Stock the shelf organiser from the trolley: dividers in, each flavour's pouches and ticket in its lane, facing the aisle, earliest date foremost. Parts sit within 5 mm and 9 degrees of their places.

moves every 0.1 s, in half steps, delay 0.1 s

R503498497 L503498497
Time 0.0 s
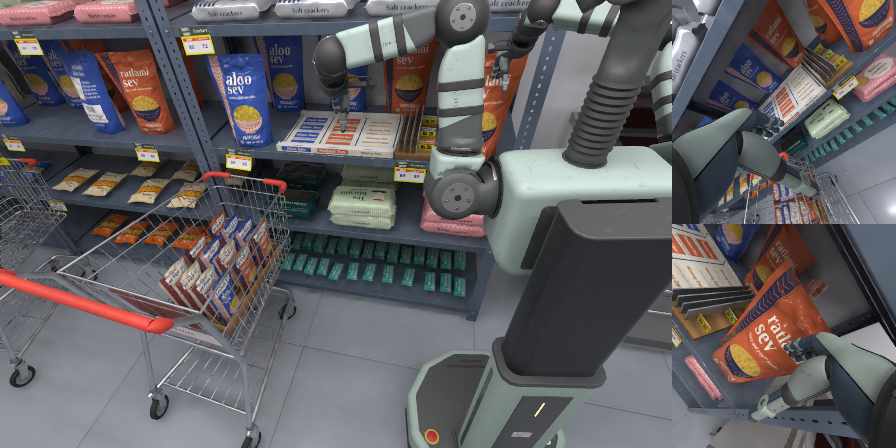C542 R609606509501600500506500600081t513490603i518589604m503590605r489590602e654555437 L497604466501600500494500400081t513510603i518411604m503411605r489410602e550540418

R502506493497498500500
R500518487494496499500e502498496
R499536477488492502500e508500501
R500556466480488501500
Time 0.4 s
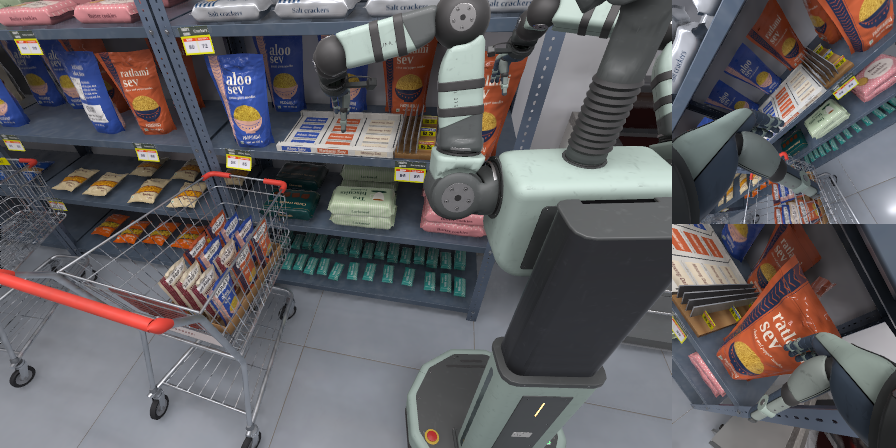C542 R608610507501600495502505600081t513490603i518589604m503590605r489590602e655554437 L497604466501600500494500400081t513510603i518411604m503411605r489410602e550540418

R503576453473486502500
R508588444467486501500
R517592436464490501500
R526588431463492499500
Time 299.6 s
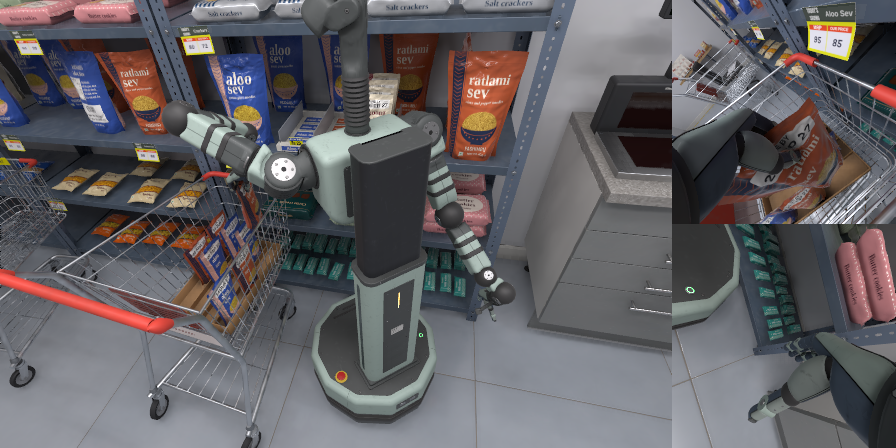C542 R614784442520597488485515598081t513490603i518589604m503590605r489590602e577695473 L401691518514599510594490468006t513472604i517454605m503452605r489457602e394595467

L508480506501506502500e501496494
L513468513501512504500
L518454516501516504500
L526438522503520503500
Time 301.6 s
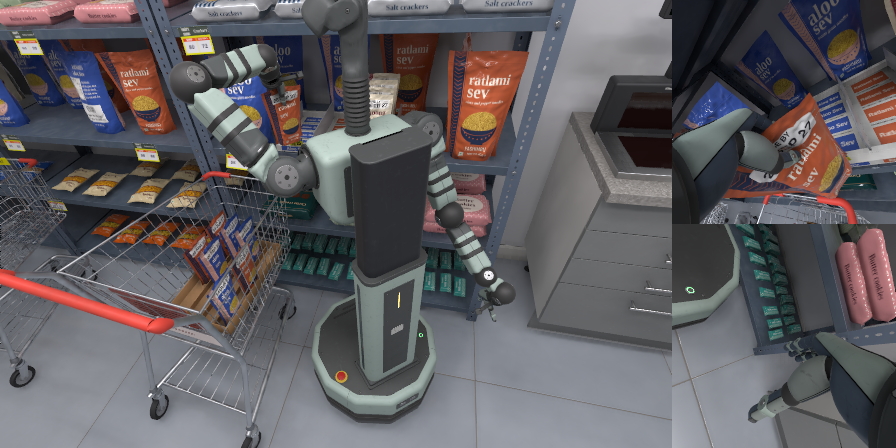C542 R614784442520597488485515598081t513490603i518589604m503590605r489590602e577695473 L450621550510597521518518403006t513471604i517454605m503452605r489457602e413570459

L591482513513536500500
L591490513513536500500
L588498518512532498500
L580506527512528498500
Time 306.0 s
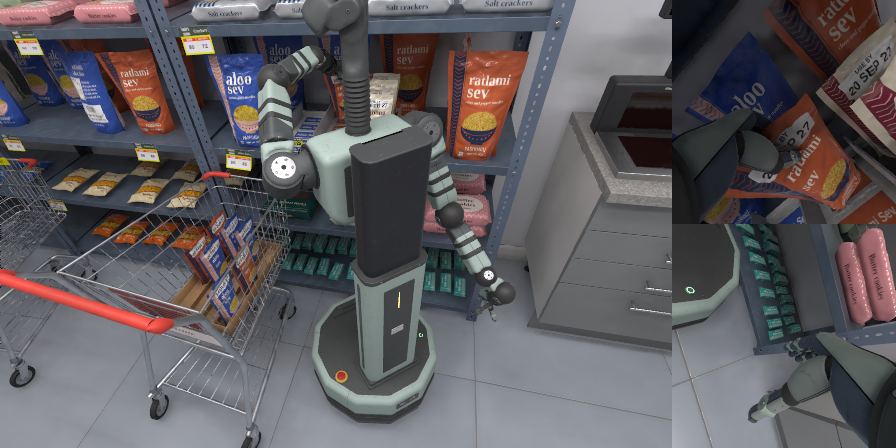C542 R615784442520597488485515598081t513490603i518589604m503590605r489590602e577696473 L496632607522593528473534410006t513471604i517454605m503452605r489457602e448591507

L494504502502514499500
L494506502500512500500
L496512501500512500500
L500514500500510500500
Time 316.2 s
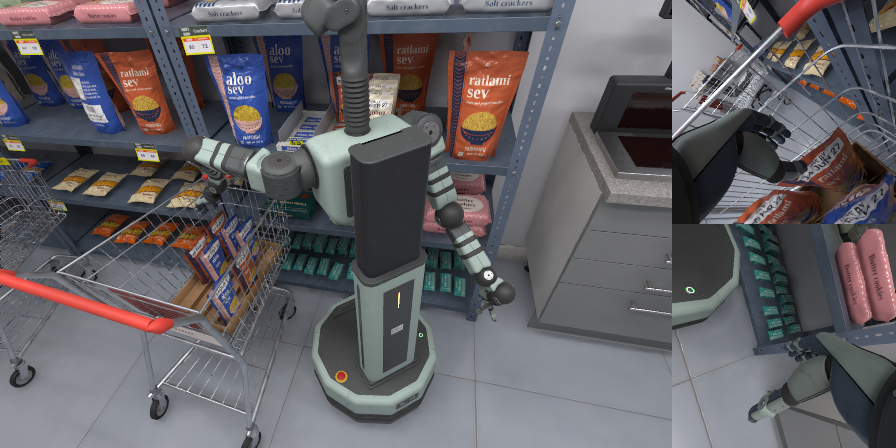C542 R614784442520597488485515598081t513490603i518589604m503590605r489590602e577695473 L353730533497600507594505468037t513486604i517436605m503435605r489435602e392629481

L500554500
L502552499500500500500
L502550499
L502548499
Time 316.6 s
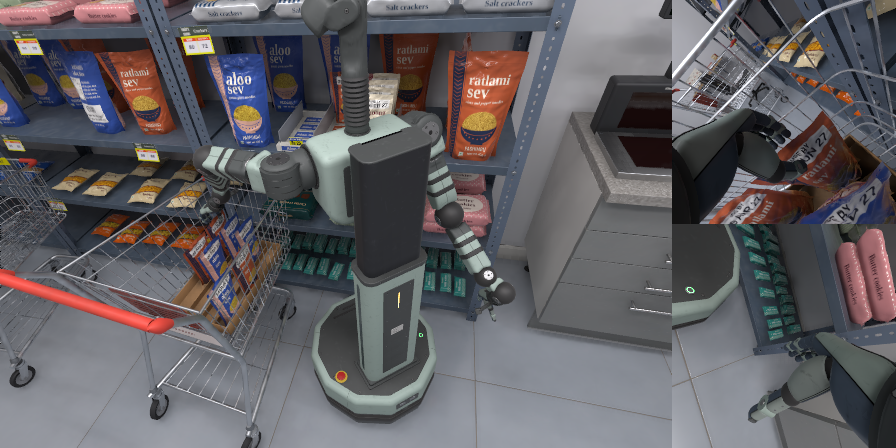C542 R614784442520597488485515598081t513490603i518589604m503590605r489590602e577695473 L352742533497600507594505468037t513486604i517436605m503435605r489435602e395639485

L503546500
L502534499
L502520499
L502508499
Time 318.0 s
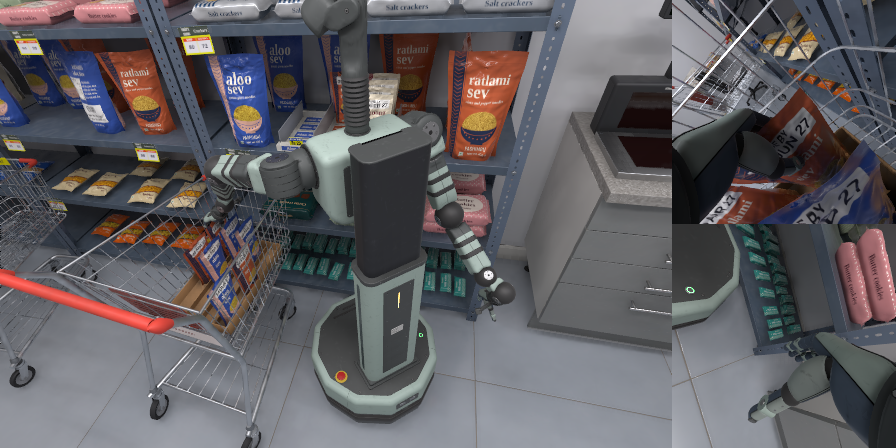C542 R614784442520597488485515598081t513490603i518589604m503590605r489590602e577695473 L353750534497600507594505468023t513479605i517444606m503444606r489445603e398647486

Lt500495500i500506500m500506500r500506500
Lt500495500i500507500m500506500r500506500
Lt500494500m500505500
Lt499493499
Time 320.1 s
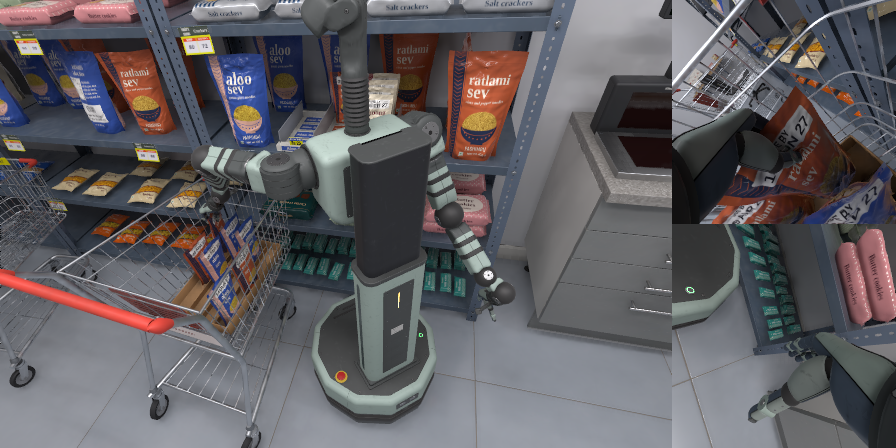C542 R614784442520597488485515598081t513490603i518589604m503590605r489590602e577696473 L352733533497600507594505468004t513473605i518456606m503456605r489461603e392629481

L500394497498500501500
L500392497
L500392497500500503500e493434464
L500390497e495440463
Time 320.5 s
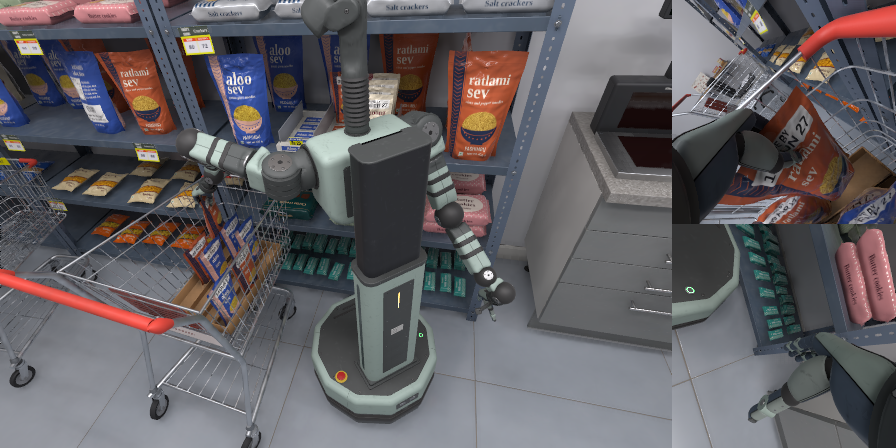C542 R614784442520597488485515598081t513490603i518589604m503590605r489590602e577695473 L352711533496600507594506468004t513473605i518456606m503456605r489461603e390614474

L500396497500500503500
L502408499503500503500
L503434497
L502456499
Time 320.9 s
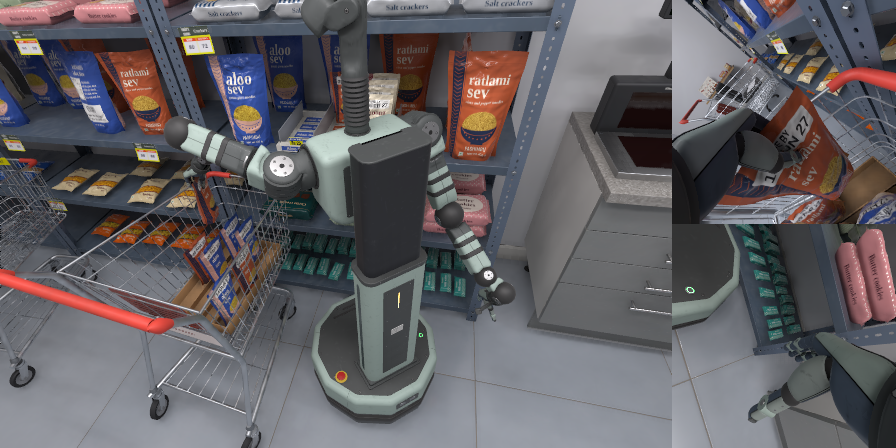C542 R614784442520597488485515598081t513490603i518589604m503590605r489590602e577695473 L352691533494599509594508468004t513473605i518456606m503456605r489461603e390604467

L502478499
L502492499
hold
hold
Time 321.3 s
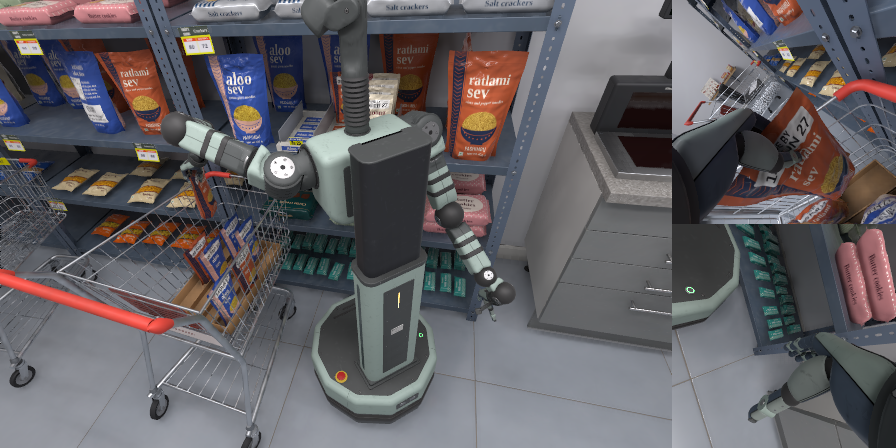C542 R614784442520597488485515598081t513490603i518589604m503590605r489590602e577695473 L352687533495599508594508468004t513473605i518456606m503456605r489461603e390602467

hold
L508492501498502501500
L518486500498504501500
L531476500501508502500
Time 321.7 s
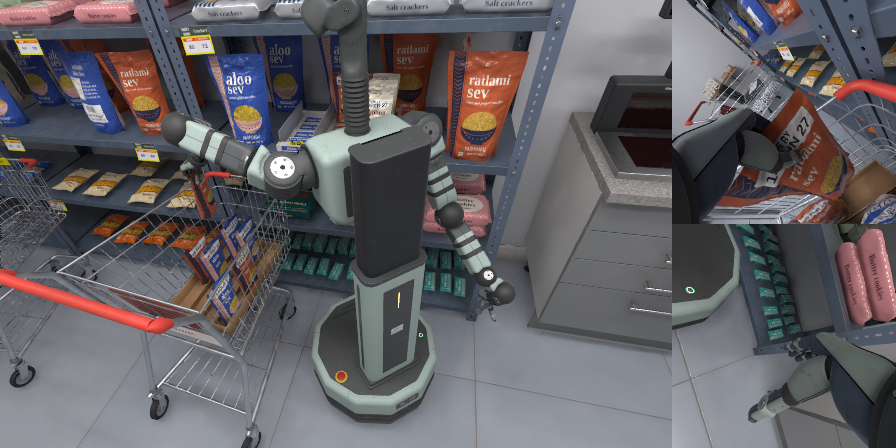C542 R614784442520597488485515598081t513490603i518589604m503590605r489590602e577695473 L353687533494600508594508467004t513473605i518456606m503456605r489461603e391601467

L541468500501510502500
L555456501501514502500
L568446504501518502500
L579438502501522504500
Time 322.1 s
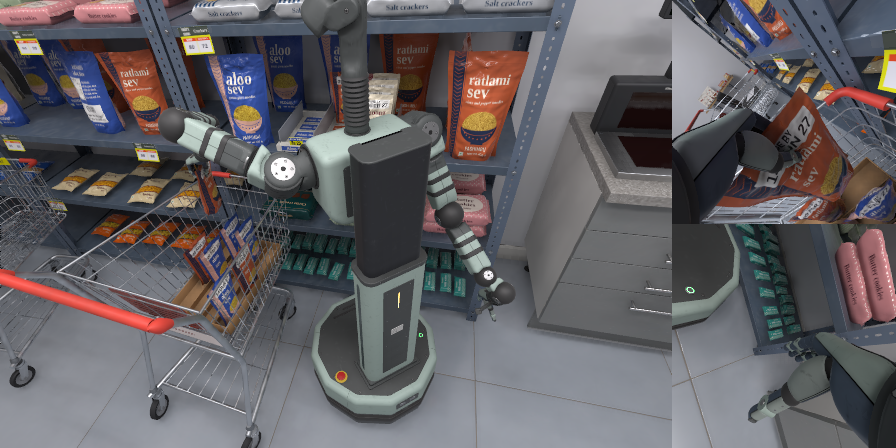C542 R614784442520597488485515598081t513490603i518589604m503590605r489590602e577695473 L363679534494599510590509458004t513472605i518456606m503456605r489461603e392595463

L588434503501524504500
L591434503500524503500e517464480
L589434504501524502500
L588434503503526503500
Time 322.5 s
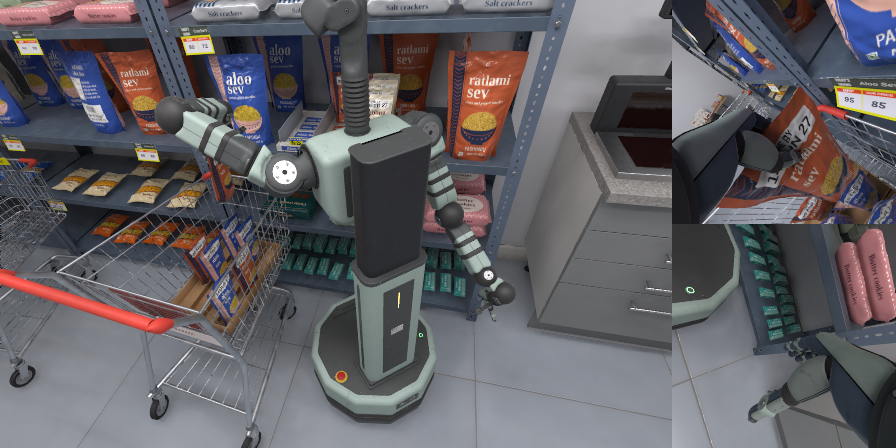C542 R614784442520597488485515598081t513490603i518589604m503590605r489590602e577696473 L382666536494599512581512443003t513472605i518456606m503456605r489461603e396587458

L589434501503526503500
L591434500501528502500
L591436500501528502500
L590436499503528503500
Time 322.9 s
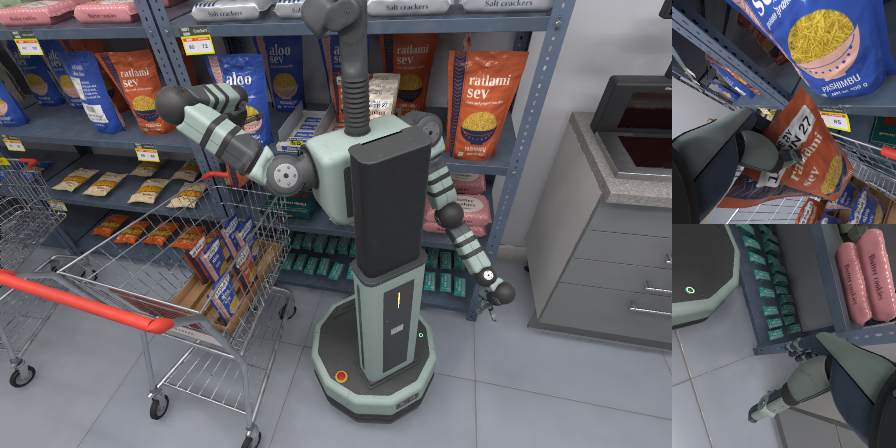C542 R614784442520597488485515598081t513490603i518589604m503590605r489590602e577696473 L401651537494599515568515428003t513472605i518456606m503456605r489461603e402579454

L590438499503530503500
L591440500503532503500e521476485
L593442503503532503500e512486493
L593444506504534502500e508492501
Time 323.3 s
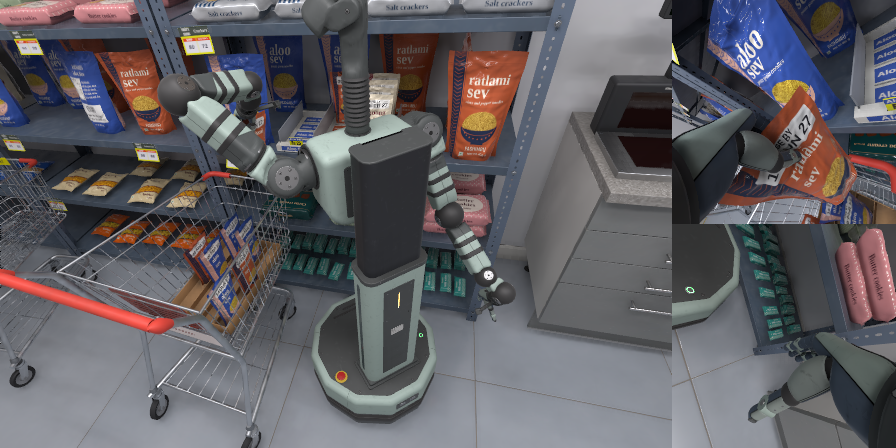C542 R614784442520597488485515598081t513490603i518589604m503590605r489590602e577696473 L420638537496598519550518415003t513472605i518456606m503456605r489461603e407573452

L594448510504534502500e513488503
L595454515506536501500
L598458518506536501500
L599462519506536501500
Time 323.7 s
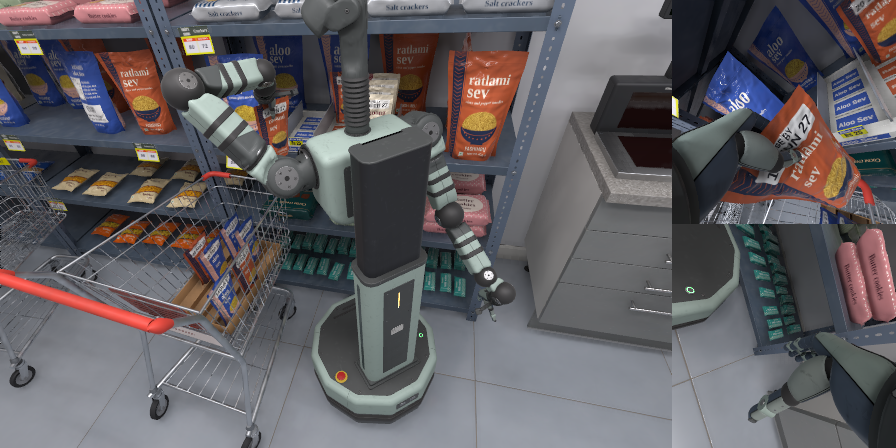C542 R614784442520597488485515598081t513490603i518589604m503590605r489590602e577696473 L441627540499597523526522406003t513472605i518456606m503456605r489461603e411570453

L599468522504536499500
L598474525504538499500
L600478529506536501500
L595484536506532501500
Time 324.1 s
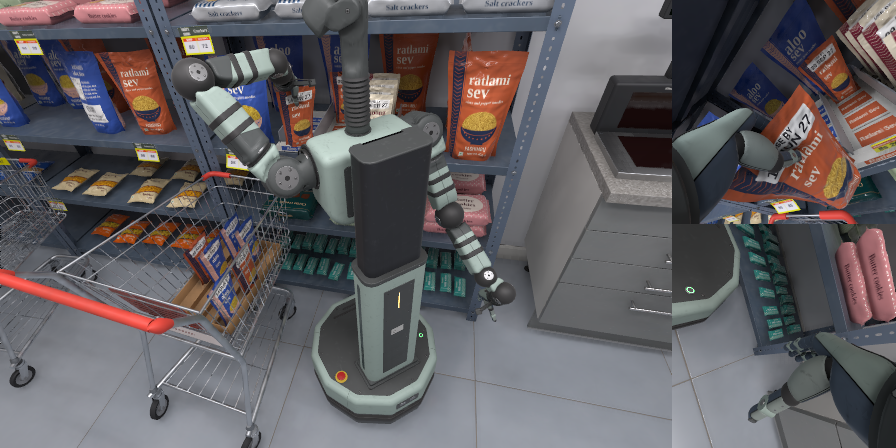C542 R614784442520597488485515598081t513490603i518589604m503590605r489590602e577696473 L462620546506596526500526403003t513471605i518456606m503456605r489461603e417567460

L587490542504528499500
L575498550503524497500e527508561
L563504557503518497500e528512565
L551512564504512499500e535510562
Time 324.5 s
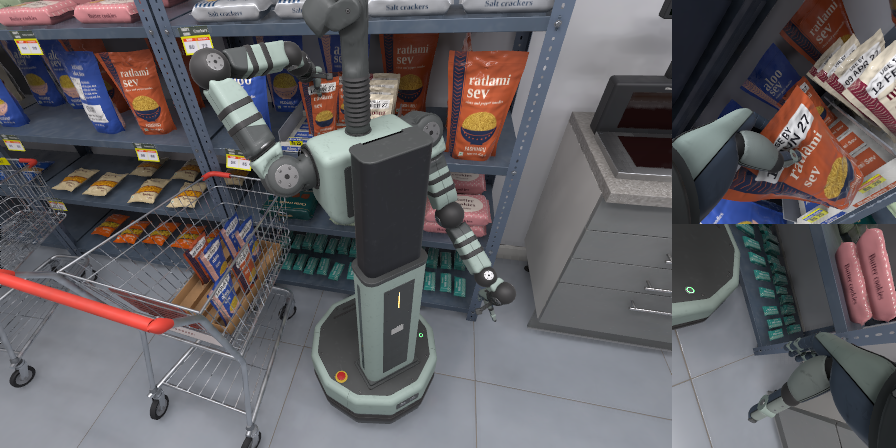C542 R615784442520597488485515598081t513490603i518589604m503590605r489590602e577696473 L480619556511596527481529406003t513471605i518456606m503456605r489461603e424568473

L539516566503508500500e542510556
L529520567502504499500e539516553
L522524567
L519526564
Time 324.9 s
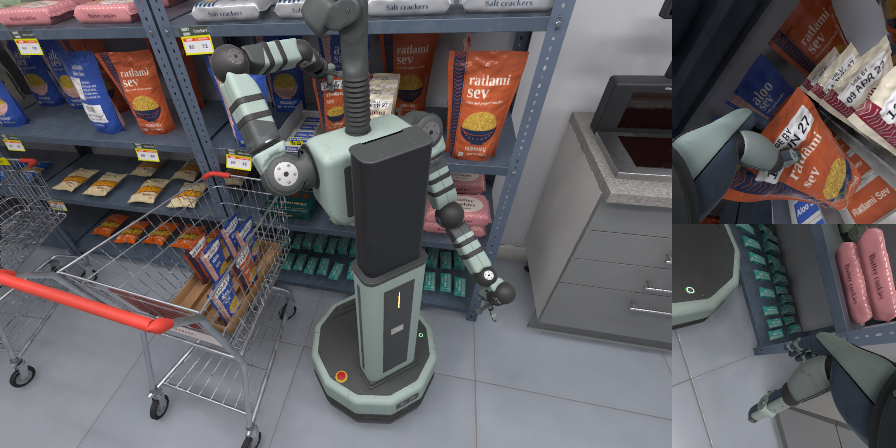C542 R615784442520597488485515598081t513490603i518589604m503590605r489590602e577695473 L487622569512595528477530407003t513471605i518456606m503456605r489461603e431570482

L518524563
L517522556
L517520548
L513516538
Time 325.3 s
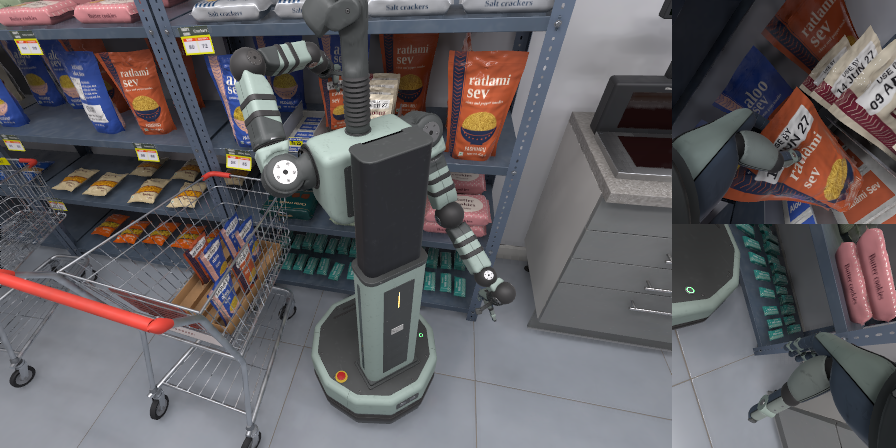C542 R615784442520597488485515598081t513490603i518589604m503590605r489590602e577696473 L492629585513595528477530407003t513471605i518456606m503456605r489461603e440577494

L507512530
L504506520
L503504510
L501500504
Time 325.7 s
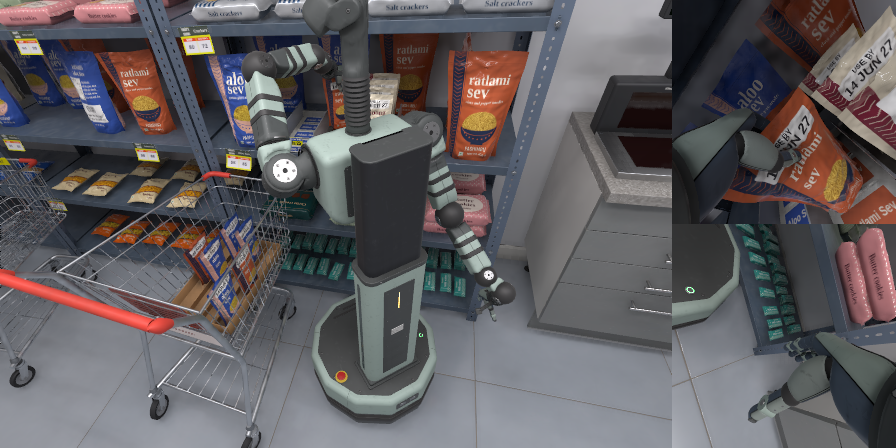C542 R615784442520597488485515598081t513490603i518589604m503590605r489590602e577696473 L494631591513595528477530407003t513471605i518456606m503456605r489461603e443580498

hold
hold
hold
L499498496
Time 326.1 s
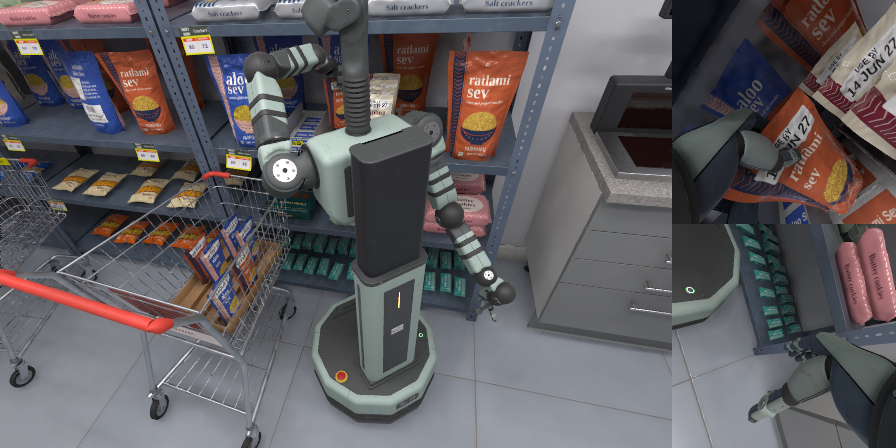C542 R615784442520597488485515598081t513490603i518589604m503590605r489590602e577696473 L494631592513595528477530408003t513471605i518456606m503456605r489461603e444580498

hold
hold
hold
hold
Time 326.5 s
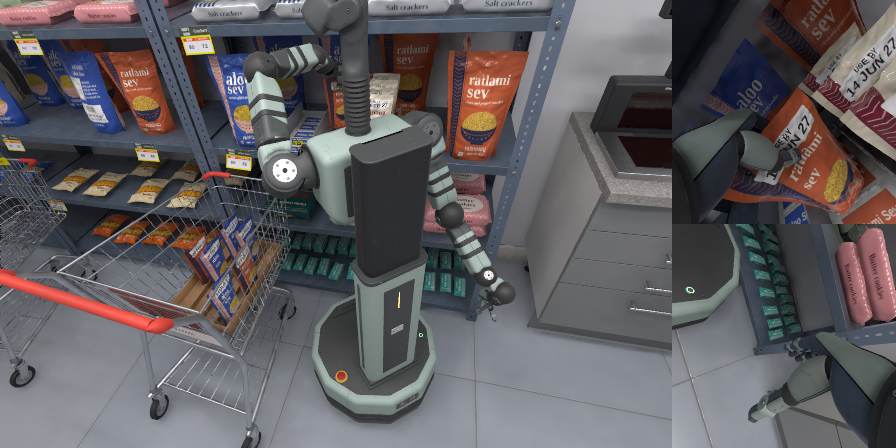C542 R615784442520597488485515598081t513490603i518589604m503590605r489590602e577696473 L494631592513595528477530408003t513471605i518456606m503456605r489461603e444580498

hold
hold
hold
hold
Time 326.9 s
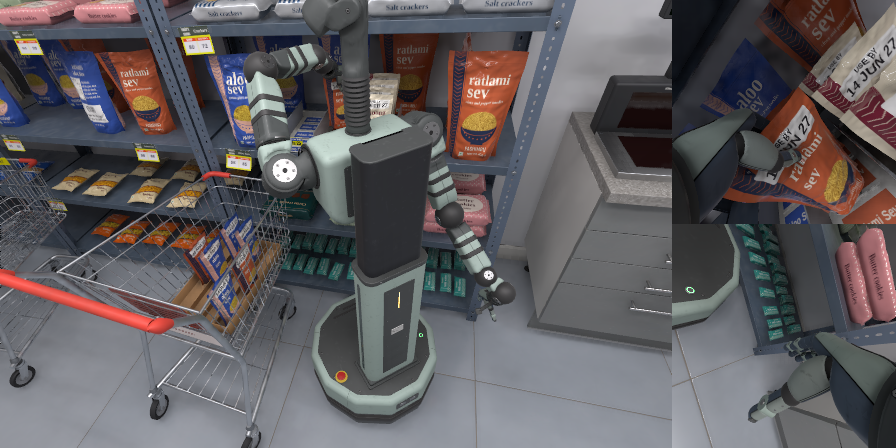C542 R615784442520597488485515598081t513490603i518589604m503590605r489590602e577696473 L494631592513595528477530408003t513471605i518456606m503456605r489461603e444580498

hold
hold
hold
hold
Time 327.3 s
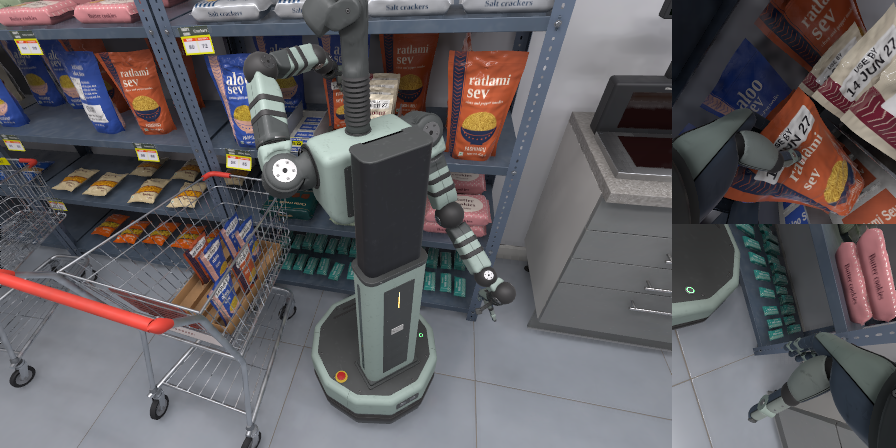C542 R615784442520597488485515598081t513490603i518589604m503590605r489590602e577696473 L494631592513595528477530408003t513471605i518456606m503456605r489461603e444580498

hold
hold
hold
hold
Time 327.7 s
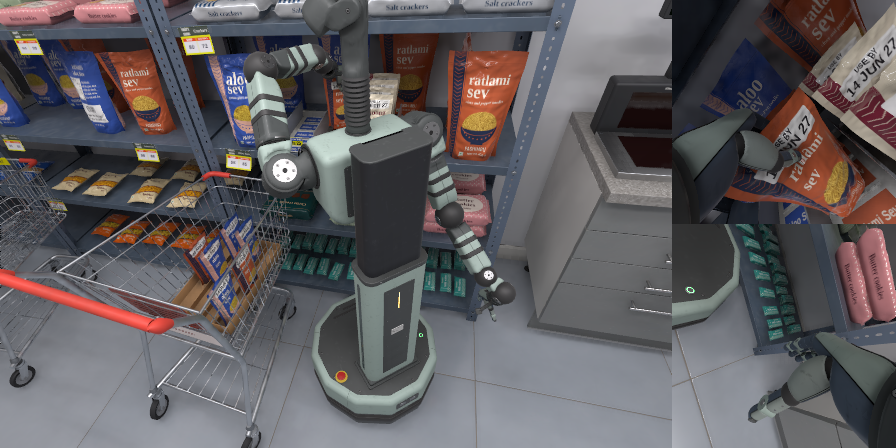C542 R615784442520597488485515598081t513490603i518589604m503590605r489590602e577696473 L494631592513595528477530408003t513471605i518456606m503456605r489461603e444580498

hold
hold
L500498497500502500500
L502498499500506500500
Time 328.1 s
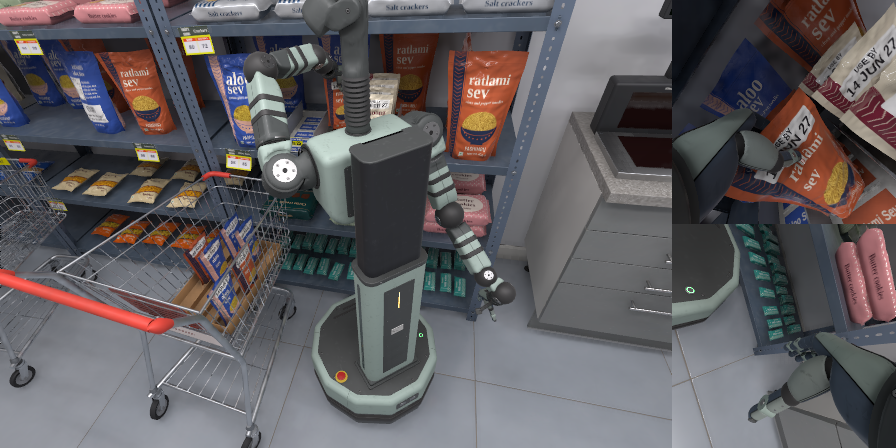C542 R615784442520597488485515598081t513490603i518589604m503590605r489590602e577696473 L494631592513595528476530408002t513471605i518456606m503456605r489461603e444580498

L501500502500508500500
L501500502500512500500
L503500503500516500500
L505500506502518499500
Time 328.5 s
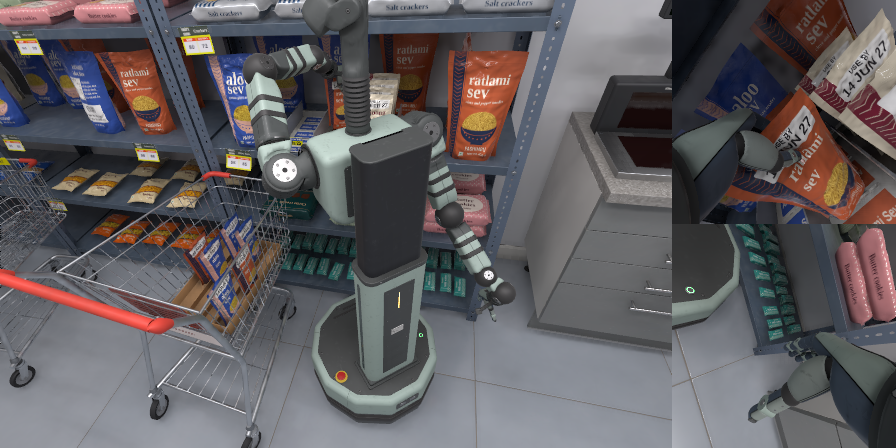C542 R615784442520597488485515598081t513490603i518589604m503590605r489590602e577696473 L495632593515595526468530410002t513471605i518456606m503456605r489461603e442581499

L505504506502520499500
L505506506500520500500
L504506505500518500500
L504510505500514500500
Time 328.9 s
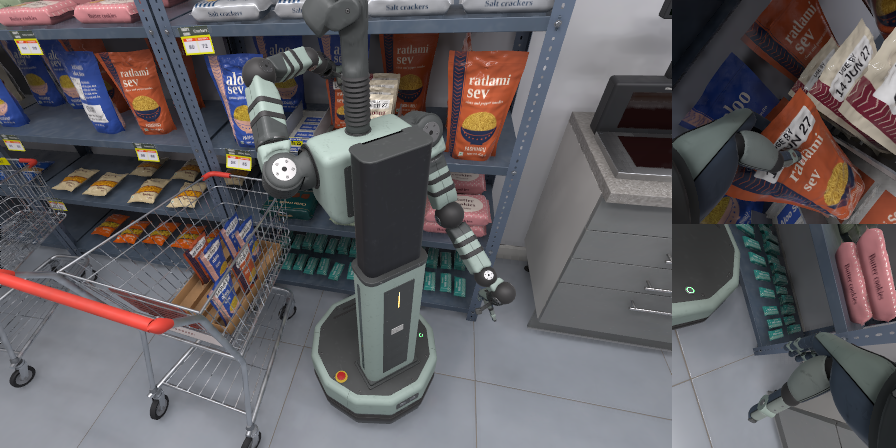C542 R614784442520597488485515598081t513490603i518589604m503590605r489590602e577696473 L496634594519595524456530415002t513471605i518456606m503456605r489461603e441585502

L503512500500510500500
L502512499500506500500
L499510498
L496510501
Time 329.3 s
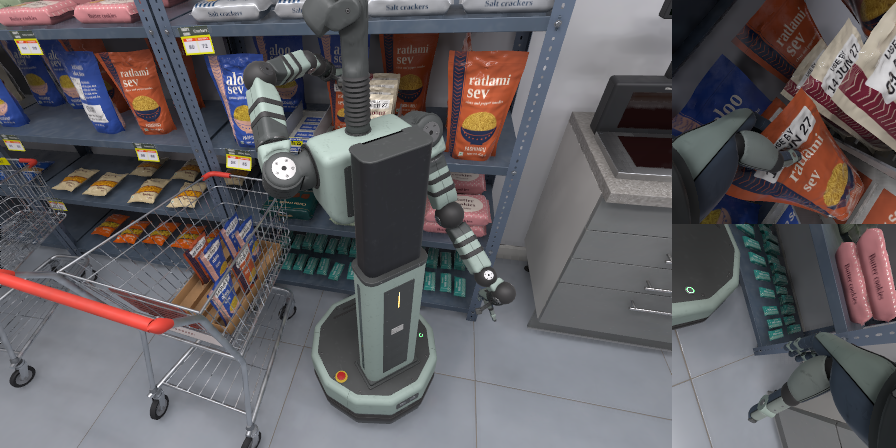C542 R615784442520597488485515598081t513490603i518589604m503590605r489590602e577696473 L497636595520595523452530418002t513471605i518456606m503456605r489461603e441587503

L494508502
L494504502
L494500502
L493498504
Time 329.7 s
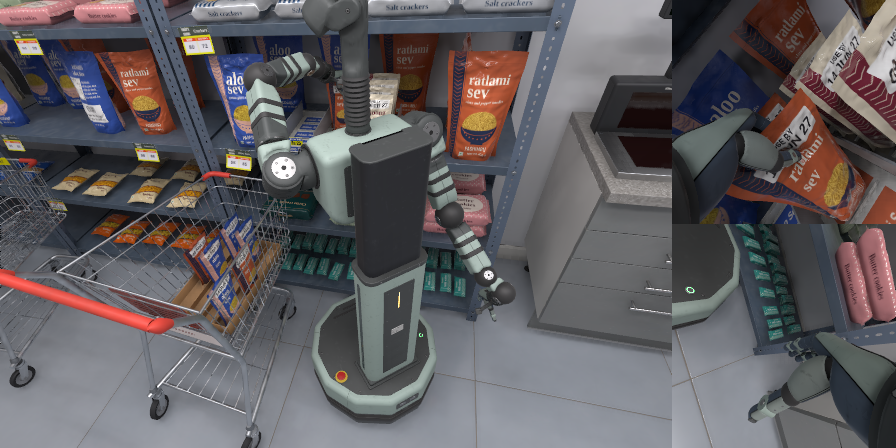C542 R615784442520597488485515598081t513490603i518589604m503590605r489590602e577696473 L496638596520595523452530418002t513471605i518456606m503456605r489461603e440588504

L494498502500502500500
L494500499
hold
L496498498
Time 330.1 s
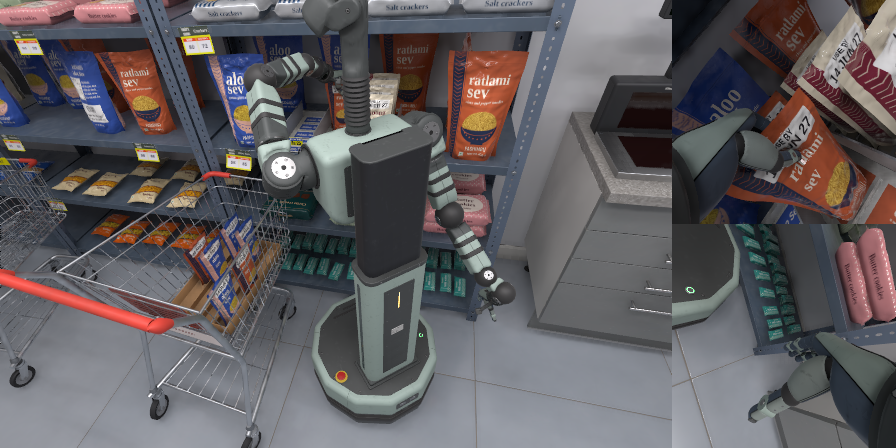C542 R614784442520597488485515598081t513490603i518589604m503590605r489590602e577696473 L495638597520595523451530418002t513471605i518456606m503456605r489461603e440589504

hold
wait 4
L496498495
hold
hold
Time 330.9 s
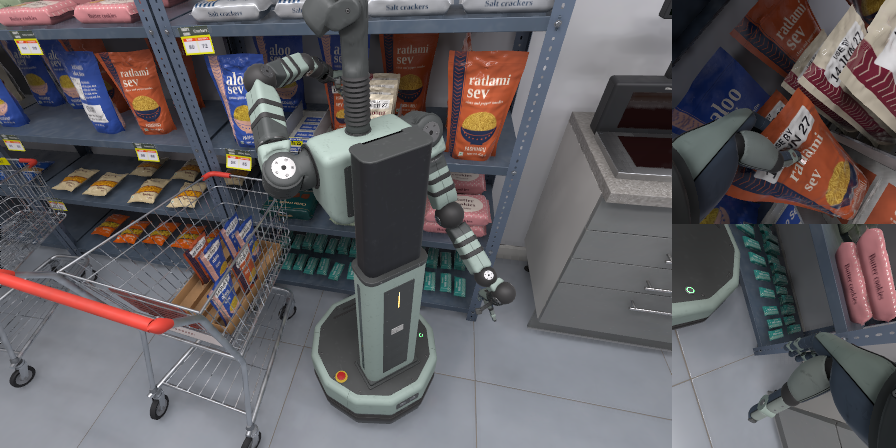C542 R615784442520597488485515598081t513490603i518589604m503590605r489590602e577696473 L495638597520595523451530418002t513471605i518456606m503456605r489461603e440589504

hold
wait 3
Lt500500499i500498500m500496500r500496500
Lt500505500i500490501m500490501r500491500
Lt500509500i500483501m500487500r499482500
